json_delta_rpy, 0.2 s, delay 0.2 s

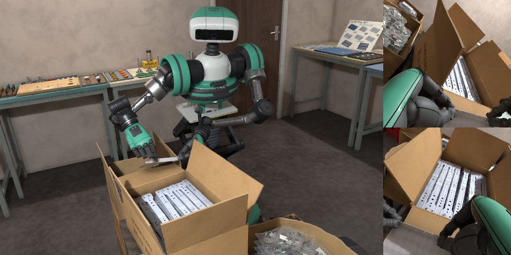R 444 -458 950, 4 31 -95, 100 -3 3, 0, tips 16 41 125, 17 52 126, 6 45 64, -10 42 57, -22 42 52. L 446 -361 923, 15 -97 -21, -98 -18 11, 0, tips 15 -43 124, 17 -52 126, 7 -45 63, -10 -43 56, -22 -42 51. Base. Camera 1391 -742 1483, -83 38 -40, 44 90 -5

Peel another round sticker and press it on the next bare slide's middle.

{"right": {"position": {"x": -0.1, "y": -1.7, "z": 2.1}}}
